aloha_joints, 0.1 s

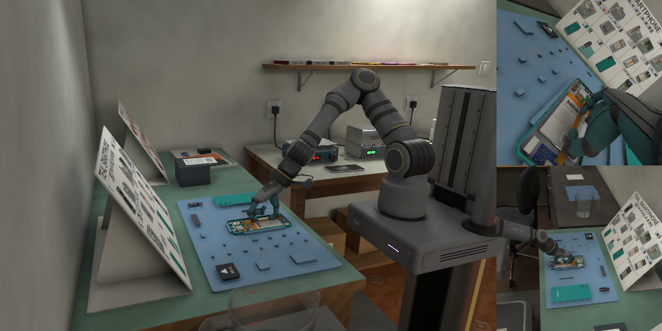R joints 87 44 77 131 -99 25 62, 459 -81 11, 3 1 -100, 100 -1 3, 17, tips 13 18 90, 14 60 91, 5 36 62. Torso joints 521. Base. Camera 804 749 452, -32 -90 -30, -94 33 1
[1.527, 0.776, 1.340, 2.279, -1.735, 0.431, 1.077, 0.22, 0.013, 0.018, 0.090, 0.014, 0.060, 0.091, 0.005, 0.036, 0.062, 0.521, 0.000, 0.000, 0.000]

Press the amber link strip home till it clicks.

[1.521, 0.783, 1.329, 2.279, -1.752, 0.431, 1.087, 0.23, 0.014, 0.017, 0.091, 0.014, 0.061, 0.092, 0.005, 0.036, 0.062, 0.521, 0.000, 0.000, 0.000]
